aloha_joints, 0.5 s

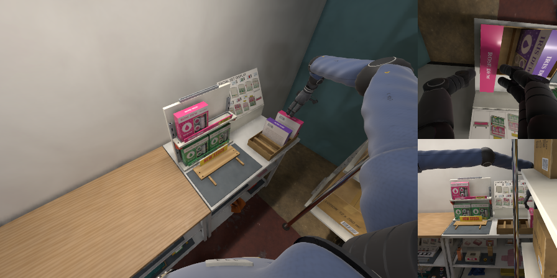R joints 93 48 -125 37 -63 31 -29, 907 -803 1070, 13 6 -99, -45 89 0, 48, tips 0 -36 176, 15 35 178, -15 35 178. Torso joints 927. Base. Camera 137 -27 1744, 68 -14 -72, -20 -98 0
[1.621, 0.829, -2.174, 0.643, -1.092, 0.536, -0.513, 0.32, 0.000, -0.036, 0.176, 0.015, 0.035, 0.178, -0.015, 0.035, 0.178, 0.927, 0.000, 0.000, 0.000]

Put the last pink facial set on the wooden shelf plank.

[1.595, 0.828, -2.162, 0.643, -1.072, 0.527, -0.503, 0.32, 0.000, -0.036, 0.176, 0.015, 0.035, 0.178, -0.015, 0.035, 0.178, 0.927, 0.000, 0.000, 0.000]
